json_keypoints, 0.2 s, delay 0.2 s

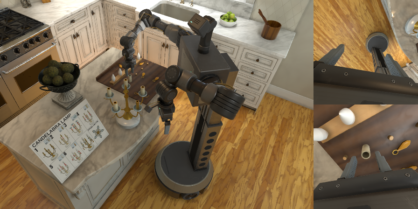R 426 -462 93, 0 0 -100, -83 -56 0, 50. L 360 361 441, 0 0 -100, 0 -100 0, 110. Base. Camera 582 1066 1341, -17 -67 -73, -98 21 4
{"right": {"points": [425.3, -462.1, 213.5, 454.4, -442.6, 93.5, 396.7, -482.1, 93.5]}, "left": {"points": [359.8, 360.8, 561.3, 359.7, 295.8, 441.2, 359.8, 425.8, 441.3]}, "base": [0.0, 0.0, 0.000]}

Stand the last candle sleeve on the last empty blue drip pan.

{"right": {"points": [425.0, -462.4, 181.1, 448.7, -446.7, 61.1, 402.0, -478.6, 61.1]}, "left": {"points": [360.0, 360.7, 561.2, 360.0, 295.8, 441.2, 360.0, 425.8, 441.2]}}
